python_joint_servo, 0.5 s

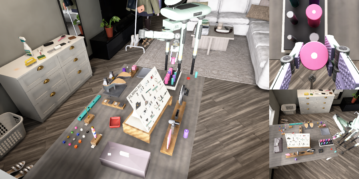R joints -1 108 -74 140 -94 92 102, 382 359 162, 35 31 -89, 66 -75 0, 36. Torso joints 612. Base. Camera 1404 1653 1063, -31 -72 -62, -90 44 -6
arm.servo_j([-0.020, 1.878, -1.290, 2.445, -1.634, 1.607, 1.778])
arm.gripper.move(0.036)
torso.move(0.612)
base.move(0.000, 0.000, 0.000)

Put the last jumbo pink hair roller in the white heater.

arm.servo_j([-0.025, 1.841, -1.401, 2.373, -1.741, 1.553, 1.709])
arm.gripper.move(0.028)
